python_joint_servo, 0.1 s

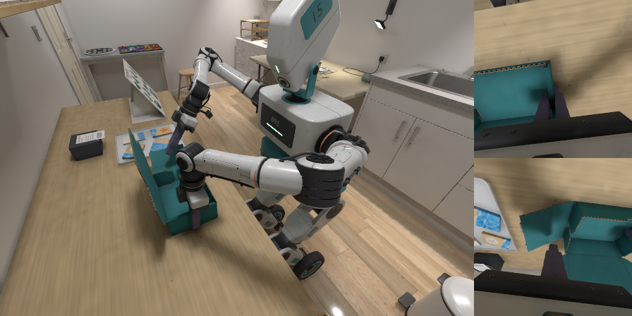R joints 129 46 -114 121 -99 66 -102, 516 -163 916, 59 7 -81, -1 100 8, 0. L joints 113 26 -112 90 -74 77 -121, 515 122 819, 9 0 -100, -1 100 0, 9. Torso joints 196. Base. Camera 579 553 1404, -35 -71 -61, -89 45 0
right.servo_j([2.254, 0.794, -1.991, 2.108, -1.723, 1.157, -1.772])
right.gripper.move(0.000)
left.servo_j([1.970, 0.458, -1.954, 1.563, -1.284, 1.338, -2.119])
left.gripper.move(0.009)
torso.move(0.196)
base.move(0.000, 0.000, 0.000)

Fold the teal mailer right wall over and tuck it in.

right.servo_j([2.211, 0.891, -1.944, 1.796, -1.300, 1.275, -2.269])
left.servo_j([1.970, 0.456, -1.954, 1.560, -1.283, 1.340, -2.120])
left.gripper.move(0.006)
